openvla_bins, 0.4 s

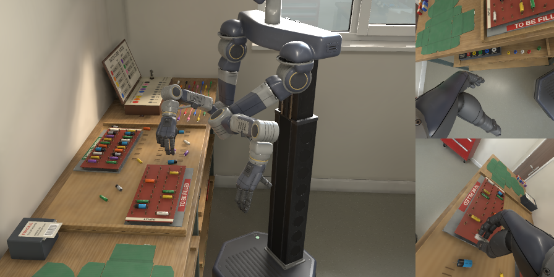R -148 50 1845, 1 89 45, -15 45 -88, 8, tips 15 35 124, 24 59 125, 6 58 125, -10 41 59, -21 41 54. L 156 187 1488, 38 72 58, 79 -58 19, 96, tips 15 12 123, 21 -106 124, 4 -106 125, -13 -107 122, -28 -104 102. Base. Camera 965, -1 -90 -44

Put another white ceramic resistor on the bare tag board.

135 159 71 127 119 124 0 128 128 128 128 128 128 128 128 128 128 128 128 128 128 128 128 128 128 128 128 128 255 128 128 128 128 128 128 128 128 128 128 128 128 128 128 128 128 128 128
